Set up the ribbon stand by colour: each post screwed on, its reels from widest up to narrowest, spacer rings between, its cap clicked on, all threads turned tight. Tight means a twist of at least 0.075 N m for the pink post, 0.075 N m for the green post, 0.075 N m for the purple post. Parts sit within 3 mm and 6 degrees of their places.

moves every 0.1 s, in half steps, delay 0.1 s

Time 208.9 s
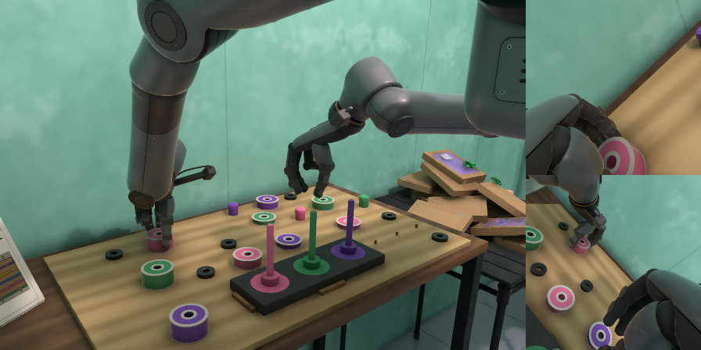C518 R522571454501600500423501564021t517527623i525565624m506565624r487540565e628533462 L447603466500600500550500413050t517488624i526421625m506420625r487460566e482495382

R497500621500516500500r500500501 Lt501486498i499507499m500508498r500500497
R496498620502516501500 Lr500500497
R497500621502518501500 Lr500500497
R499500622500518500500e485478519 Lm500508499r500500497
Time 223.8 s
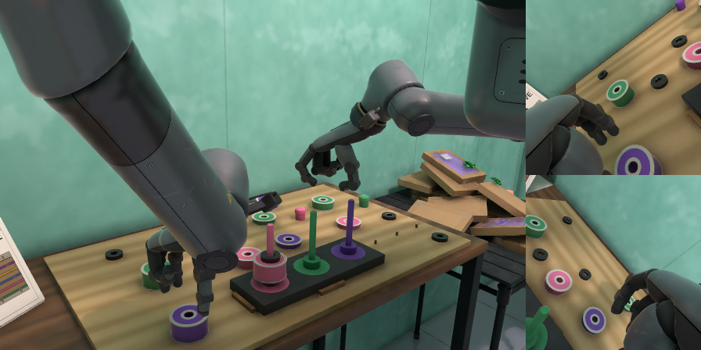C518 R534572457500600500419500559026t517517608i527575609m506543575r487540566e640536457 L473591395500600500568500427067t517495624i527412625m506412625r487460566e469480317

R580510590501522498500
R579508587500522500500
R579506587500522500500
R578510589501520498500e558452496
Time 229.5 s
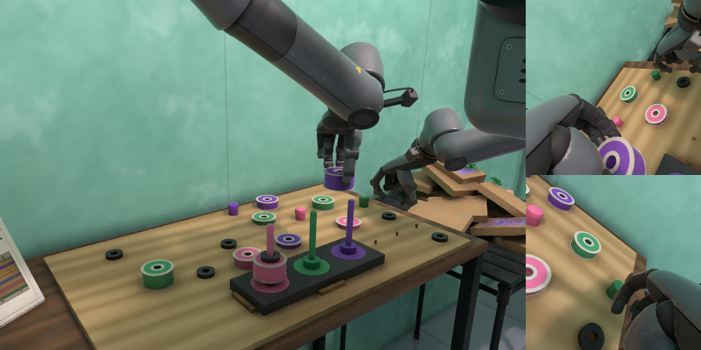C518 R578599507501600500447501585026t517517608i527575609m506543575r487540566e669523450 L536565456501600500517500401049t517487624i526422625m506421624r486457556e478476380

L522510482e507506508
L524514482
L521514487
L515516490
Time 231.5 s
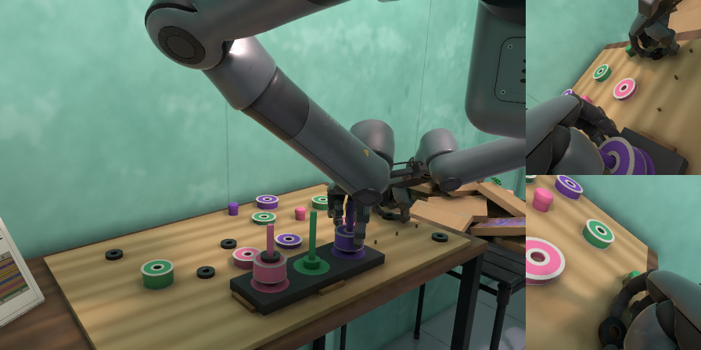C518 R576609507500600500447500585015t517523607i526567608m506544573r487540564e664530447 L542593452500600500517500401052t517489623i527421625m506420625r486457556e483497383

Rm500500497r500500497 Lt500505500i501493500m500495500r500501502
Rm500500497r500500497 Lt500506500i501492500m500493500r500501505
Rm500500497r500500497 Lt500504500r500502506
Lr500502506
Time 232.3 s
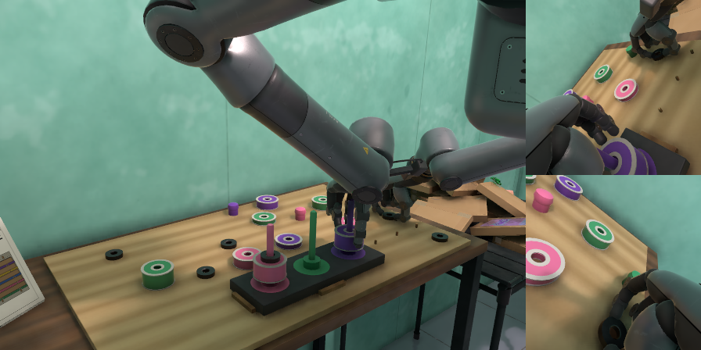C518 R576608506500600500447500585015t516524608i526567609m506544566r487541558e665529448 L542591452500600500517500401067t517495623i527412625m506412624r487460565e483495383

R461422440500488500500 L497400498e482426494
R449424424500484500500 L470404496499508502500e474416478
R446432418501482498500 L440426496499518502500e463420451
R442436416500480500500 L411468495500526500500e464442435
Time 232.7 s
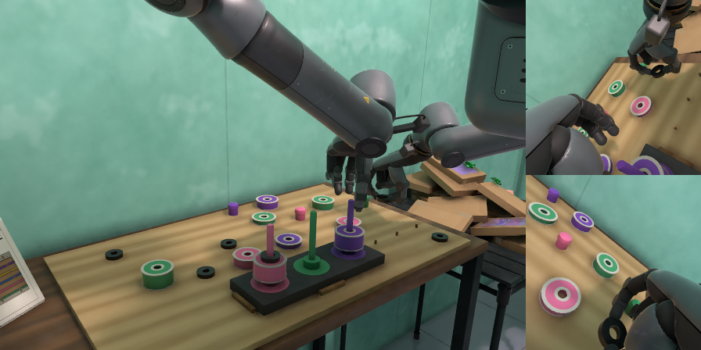C518 R568592495500600500441500581015t516524608i526567609m506545564r487542557e668525449 L539572452500600500515500401067t517495623i527412625m506412624r487460566e478481380

R439438414498478499500 L390504494498534499500
R439440414498478499500 L384520493498540499500
R441440415500480500500e465514521 L384522493500544500500
R442452413500482500500 L392532495500544500500
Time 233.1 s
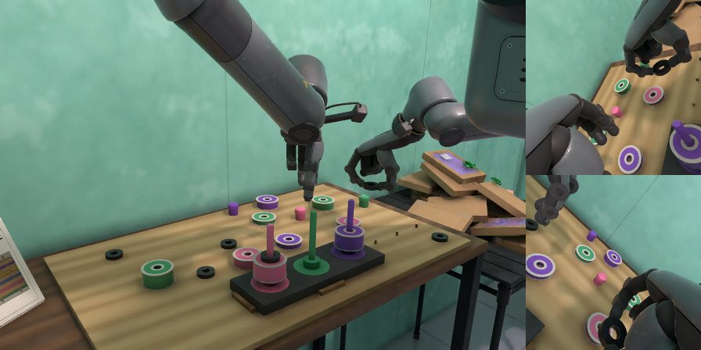C518 R555579476500600500429500570015t516524608i526567609m506545564r487542557e663526452 L517570451500600500490500401067t517495623i527412625m506412624r487460566e471471366

R442466416498484499500 L403546497498542499500
R452486431497490501500 L425570498498536499500
R466504451 L448588498501530498500
R483508477500498500500 L470580496501518498500
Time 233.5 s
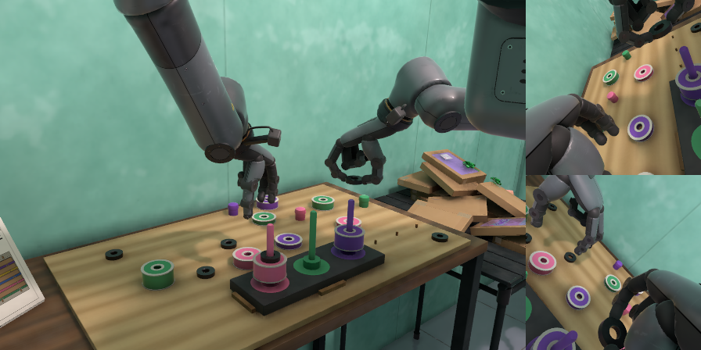C518 R543571458500600500421500562015t516524608i526567609m506545564r487542557e653532454 L496580450500600500460500409067t517495623i527411625m506412624r487460566e471471366

R495504493 L482554499500508500500
L495526501
hold
hold
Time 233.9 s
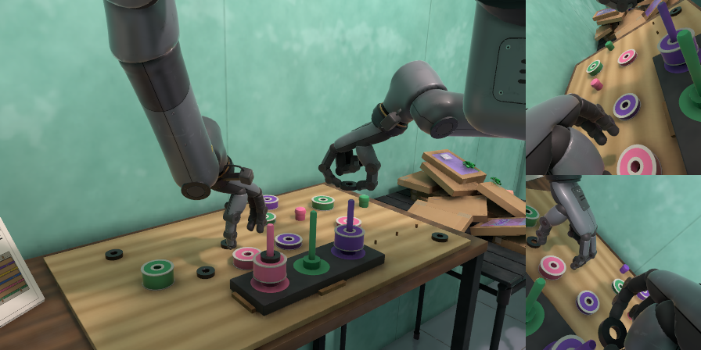C518 R541572455500600500421500561015t516524608i526567609m506545564r487542557e650535453 L491593449501600500451500413067t517495623i527412625m506412624r487460566e472481369

hold
L498500499
hold
R502502497
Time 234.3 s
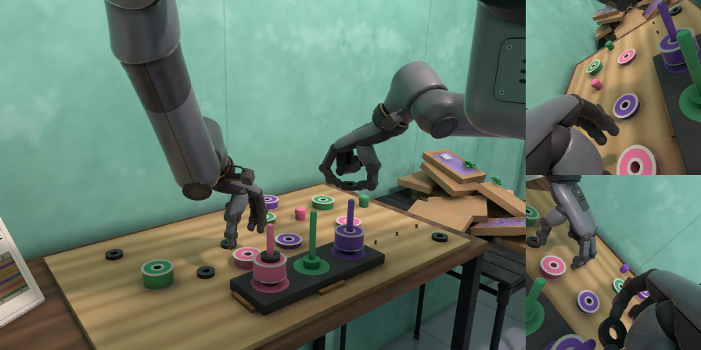C518 R541572455500600500421500561015t516524608i526567609m506545564r487542557e650535453 L491593449500600500451500413067t517495623i527412625m506412624r487460566e472482368

R503506490
R503512483
R503514483
R503512488
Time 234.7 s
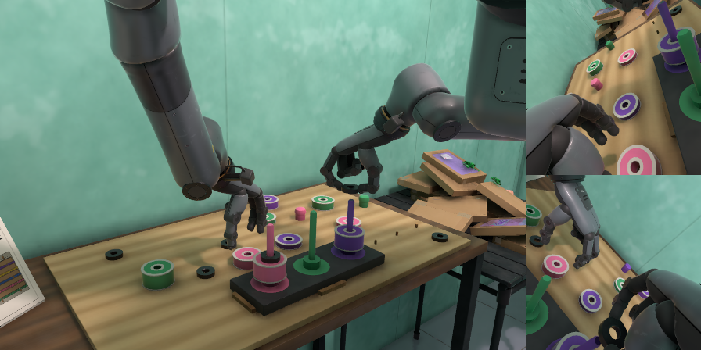C518 R542574453500600500421500561015t516524608i526567609m506545564r487542557e651535452 L491593449500600500451500413067t517495623i527412625m506412624r487460566e472482368

R501512494
R501512498 L504508500
R501514503 L509520501
R499514502 L509534501t500494500i500504500m500505500
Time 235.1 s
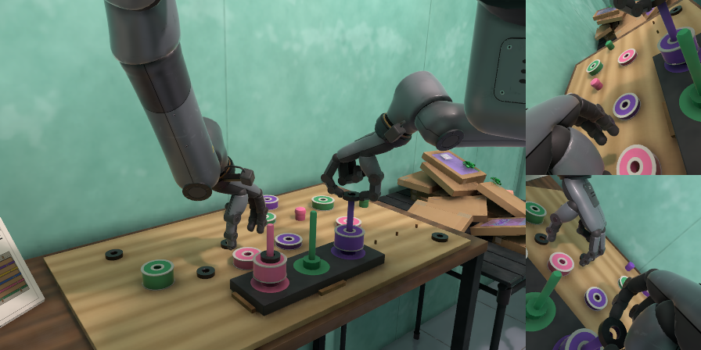C518 R542576452500600500421500561015t516524608i526567609m506545564r487542557e651536450 L491594449500600500451500413067t517495623i527412625m506412624r487460566e472482368

R500514500 L506542501
R500522500 L504540500i500504500m500505500
R500534500i499491496r500501499 L501530498t500495500i500504500m500505500
R500544500 L500518500t500496500i500504500m500505500
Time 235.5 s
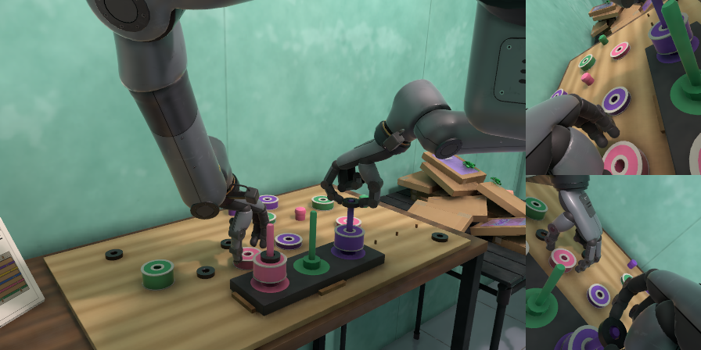C518 R542580452500600500421500561015t516524608i526567609m506545564r487542557e651537450 L493602449500600500451500413057t517490623i527415625m506416625r487460566e473490369

R501550498e501504494 Lt500496500i500505500m500505500
R501544498 Lt500501500i500505500m500499500
R500534500 Li500505500m500499500
R500520500t501503499i500495498 Lt500498500i500501500m500501500
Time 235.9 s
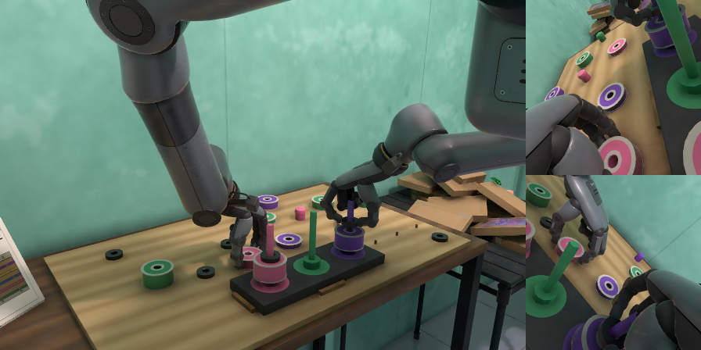C518 R542590452500600500421500561015t516524608i526567609m506545563r486543556e651538448 L493604449500600500451500413051t517488624i527420625m506420625r487460566e474492369

Rt501500500i500499500 Lt500491500i500502500m500505500r500500499
Rt500499500i500501500 Lt501486499i500504499m500507499r500500497
R500498500t500498500i500502500 Lt501486498i500506499
Rt499497500i500502500 Lt501486498i499507499m500508498r500500497
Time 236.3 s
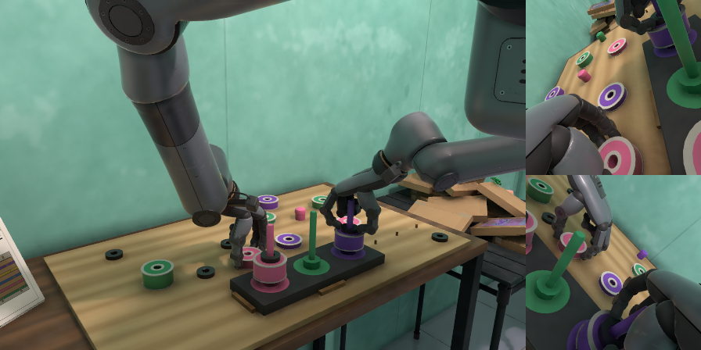C518 R542592452500600500421500561016t517523608i526568610m506545563r486543556e651538447 L493604449500600500451500413050t517487624i526421625m506420625r487460565e474492369

Rt500497500i500503500 Lr500500497
Rt500494500i500507500m500500502r500498504
Rt501496500m500499509r500497506 Lr500500497
Ri501503499m500500508r500498507
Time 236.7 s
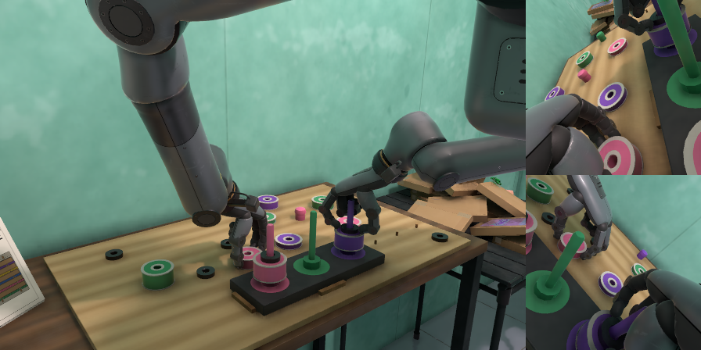C518 R542592452500600500421500561022t516519608i526572610m506545564r486543557e651538447 L493604449500600500451500413049t517487623i526421625m506421625r487459561e473492369

Rm500500506r500499506 L501500498r500499497
Rm500501507r500500504
Rm500500507r500500503
Rm500500503 Lr500499498
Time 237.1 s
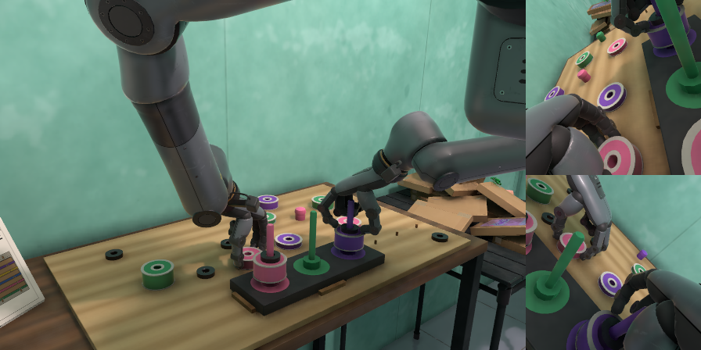C518 R542592452500600500421500561026t517517608i527575609m506544573r487540565e651538447 L493604449500600500451500413049t517487623i526421625m506421625r487459558e473492369

Rm500500499
R500496500 L500496500
R500476500 L499478497
R500450500 L501456494500498500500
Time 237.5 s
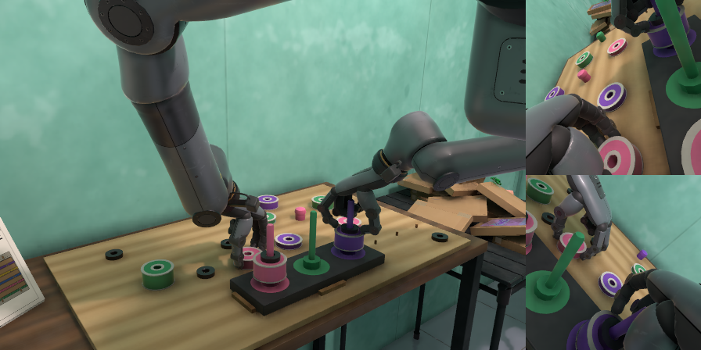C518 R542592452500600500421500561026t517517608i527575609m506544576r487540566e651538447 L493604449500600500451500413049t517487623i526421625m506421625r486458556e473492369

R499418502 L507430481500488500500
R494400510500502500500e487484530 L510412467500474500500
R476426542500504500500 L514402455500460500500
R457468579500506500500 L517404450500454500500
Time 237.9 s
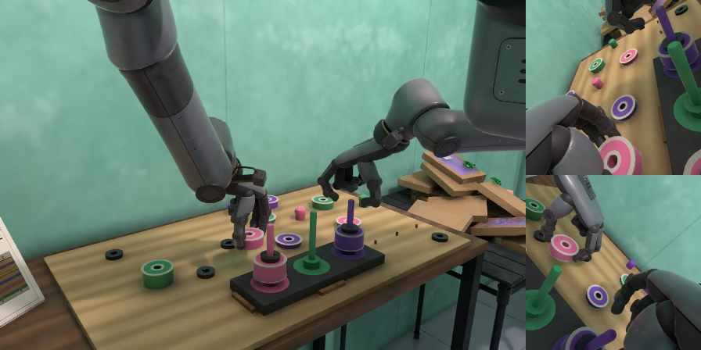C518 R541576453500600500421500562026t517517608i527575609m506544575r487540566e651536451 L494590445500600500460500408049t517487623i526421625m506421625r486458556e469481361

R448506599498508499500 L518410448500454500500e490452418
R446528602500508500500 L518418448498460499500
R446536602500508500500 L517446454499474497500
R447536601502510501500e441494522 L515474462500486500500
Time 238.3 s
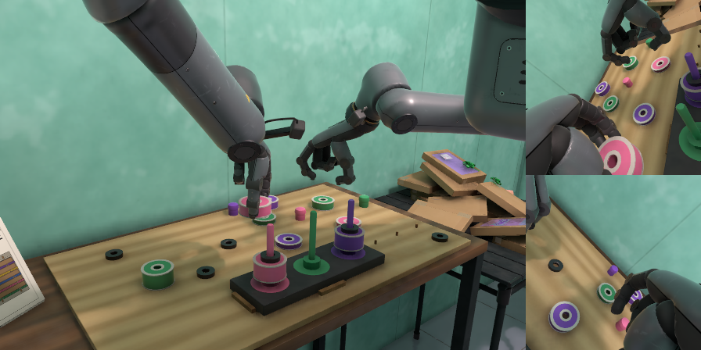C518 R531575472500600500425501566026t517517608i527575609m506544575r487540566e640535458 L498570434500600500493500400049t517487623i526421625m506421625r486458556e466470343

R447536601502510501500 L509492477
R447538601502510501500 L502500492498500499500
R446538602502510501500
R446538602502508501500
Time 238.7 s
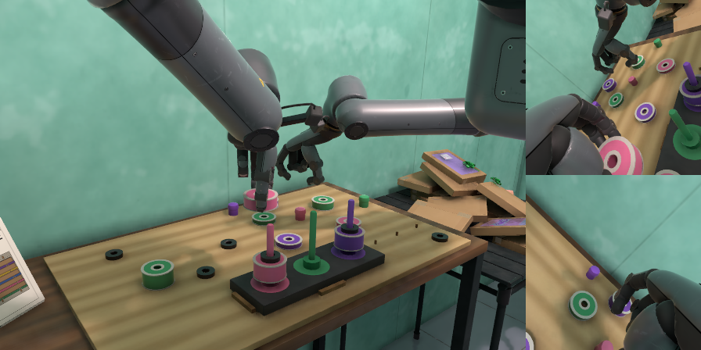C518 R519583495501600500430501571026t517517608i527575609m506544575r487540567e626533462 L500566429500600500500500400049t517487623i526421625m506421625r486458556e467469337

R448538599502506501500
R452536592502506501500
R460528574
R473518551502502501500
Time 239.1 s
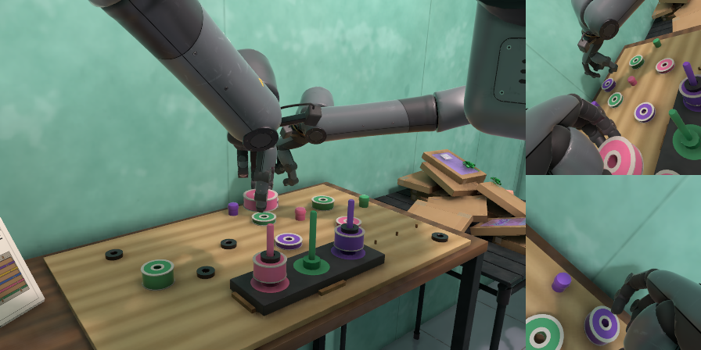C518 R507590516501600499434501575026t517517608i527575609m506544575r487540567e606529464 L500566429500600500499500400049t517487623i526421625m506421625r486458556e467469337

R487510527
hold
hold
hold
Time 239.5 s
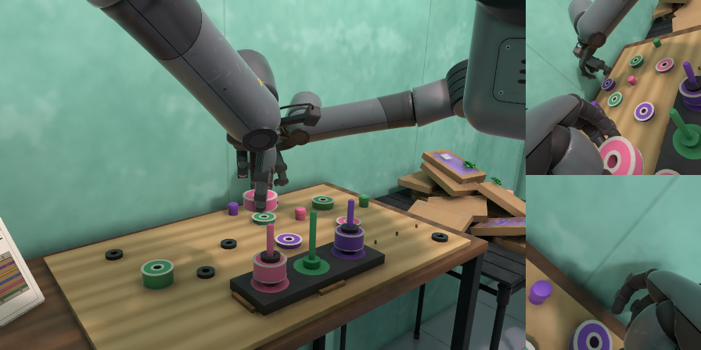C518 R503593524500600500434501575026t517517608i527575609m506544575r487540567e597526463 L499566429500600500499500400049t517487623i526421625m506421625r486458556e467469337

hold
R500500500t500499503i500504505m500500503
Rt500491511i501513513m500504521
Rt500480515i502524515m500525542
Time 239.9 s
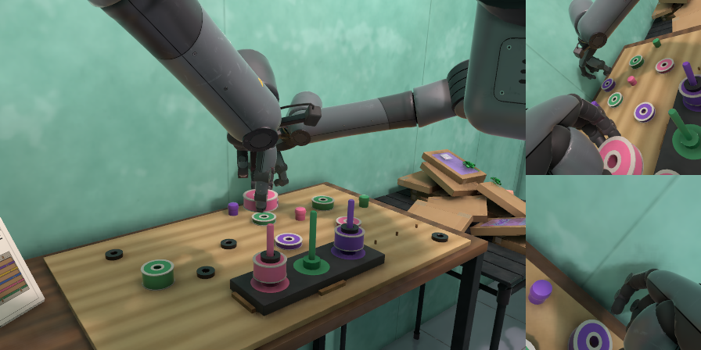C518 R504593524500600500434500575027t517517609i527576610m506544576r487540567e598526463 L500566429500600500499500400049t517487623i526421625m506421625r486458556e467469337

Rt500475510i502525508m500549542
Rt500480503m500557526
Rt500489499m500536508
Rt500495499m500520501
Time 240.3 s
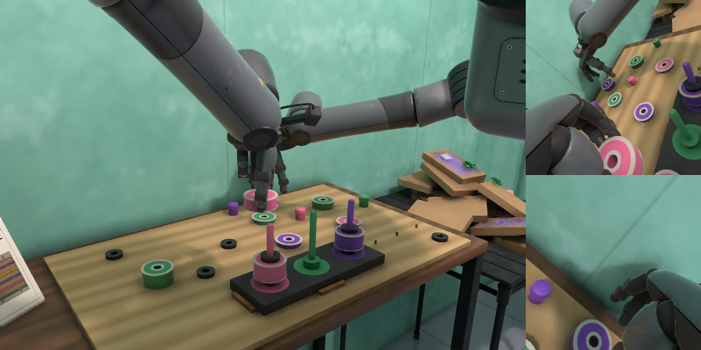C518 R504593524500600500434500575087t517492623i529605624m506588624r487540567e598526463 L500566429500600500499500400049t517487623i526421625m506421625r486458556e467469337

Rm500507500
hold
hold
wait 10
L510506487
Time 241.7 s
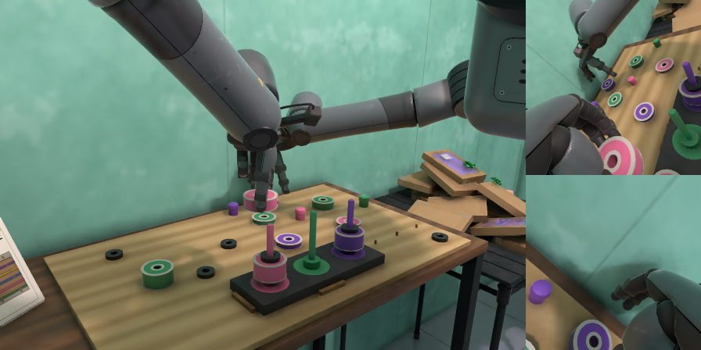C518 R504593524500600500434500575096t517487622i529606623m506607625r487540567e598526463 L500566429500600500499500400049t517487623i526421625m506421625r486458556e467469337

Rt500509502i499493502m500498500 L517512475
R498502499t500514502i499487502m500492500 L519514472
R496504500t500516501i499485501m500489500 L517516475
R495508501i499489500m500489500 L511516485
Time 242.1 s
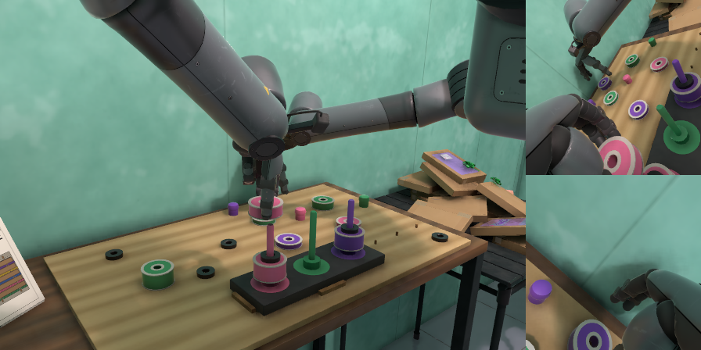C518 R504593524500600500434500575090t517495623i528599625m506604625r487540567e597526463 L502568425500600500499500400049t517487623i526421625m506421625r486458556e466471334

R495512501t500503500i500498500m500489500 L503516495
R496514502t500501500i500499500m500495500 L500514500
R497516501t500504500i500497500m500495500 L501514503
R498526499t500506500i500498500m500495500 L501514503
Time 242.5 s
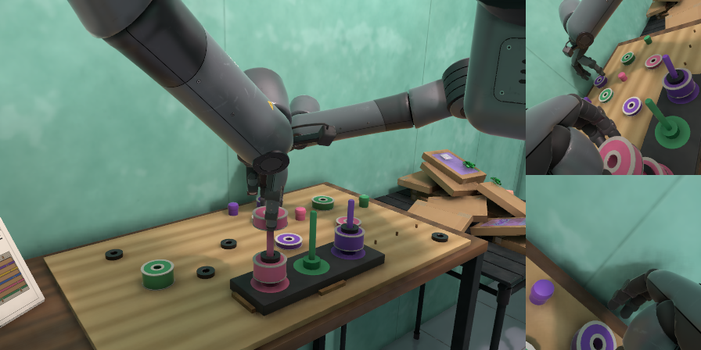C518 R502595524500600500434500575070t517504624i528590625m506590625r487540567e595526462 L504572423500600500499500400049t517487623i526421625m506421625r486458556e466474333

R500536500i500497500 L500518500
R500534500t500505500i500497500m500495500 L498536499
R500526500t500504500m500495500 L500552500
R498514499t500504500i500497500m500495500 L500552500e500538512
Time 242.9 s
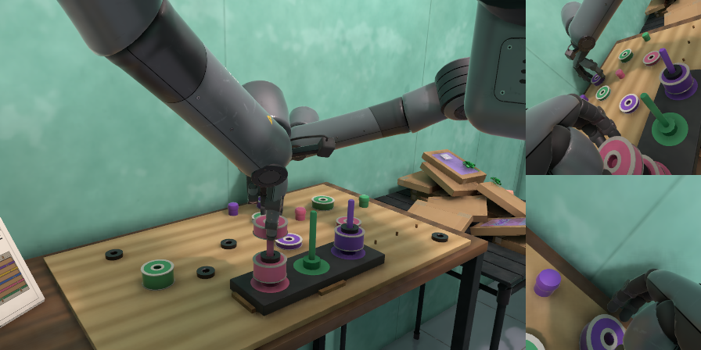C518 R502602524500600500434500576060t517510624i527586625m506585625r487540567e591526460 L504577423500600500499500400049t517487623i526421625m506421625r486458556e466479335

R500504500t500504500i500497500m500495500 L500540500t501490499i500505500m500506499e500528507
Rt500504500i500497500m500495500 L502520501t500497500i500502500m500502500e501516503
Rt500499500i500496500m500500499 Lt500501500i500499500m500499500e500504500
Ri500496500 Lt500501500i500498500m500498500
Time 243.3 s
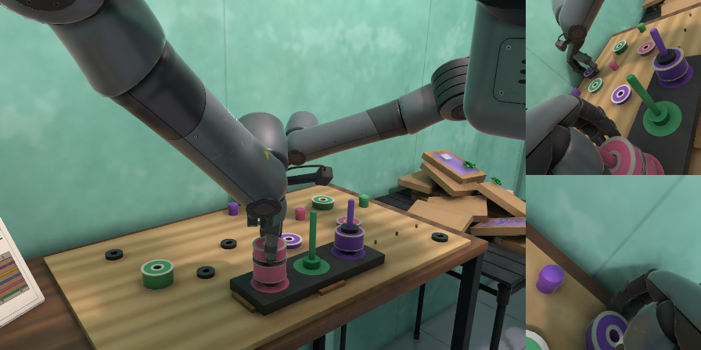C518 R502604524500600500434500576053t517513624i527583625m506581625r487540567e589526459 L504586423500600500499500400049t517487623i526421625m506421625r486458556e466485337

Ri500495500 Lt500501500i500498500m500498500
Ri500495499 Lt500502500i500497500m500498500
Rt500503500i500499500 Lt500505500i501494500m500495500r500501502
Rt500509499i500498499m500497500r500500499 L500498500t500507500i501493500m500493500r500501505
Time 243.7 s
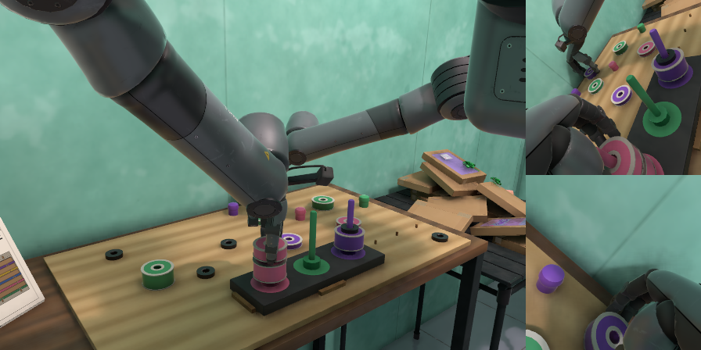C518 R502604524500600500434500575053t517511624i526578625m506581624r487540567e589526459 L504586423500600500499500400054t517489623i527419625m506418625r486458556e466485337

Rt501514499i500496500m500495500r500500497 Lt500505500r500502506
Rt501514498i500494499m500494499 Lt500502500r500501506
Rt501513499i499492499m500493499r500500497 L500496500r500501505
Rt501513499i499491499r500500497 L498476499r500500504
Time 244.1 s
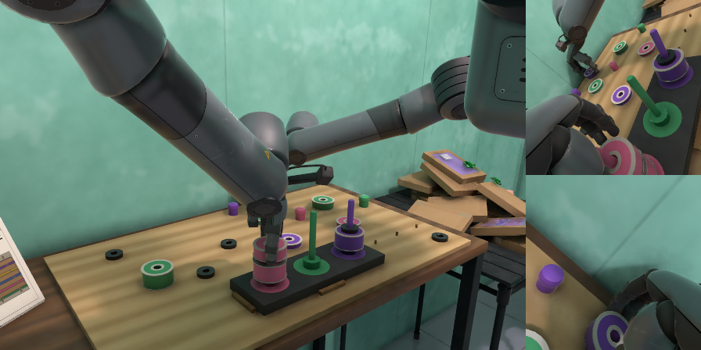C518 R502604524500600500434500576049t517514623i526579625m506581624r487540564e589526459 L504586423500600500499500400066t517495623i527412625m506412625r487460563e466485337

R501496498r500500497 L491456499500498500500
R503478495r500500497 L463450504500492500500
R508456486500498500500 L431458508500482500500
R521442464500492500500i499493499r500501497 L410488513500470500500
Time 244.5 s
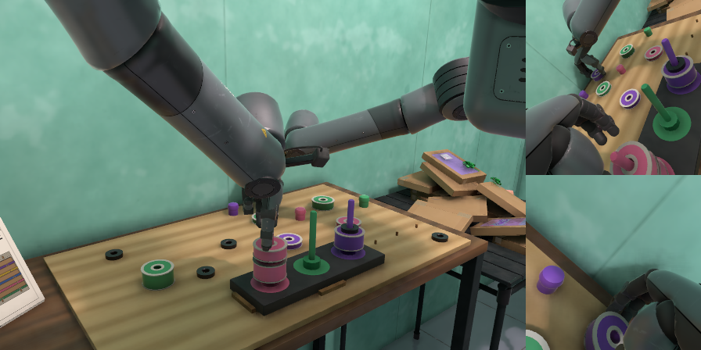C518 R502602523500600500434500575049t516513624i526578625m506580624r487540561e591526459 L500578423500600500502500400066t517495623i527412625m506412625r487460566e466479334

R534436441500486500500e596530514 L401520515500460500500e500510500
R541436424500480500500 L399538515500454500500e498524511
R545440413498476499500r500501499 L394542515502450501500e499532513
R548444405498472499500 L393542514502452501500
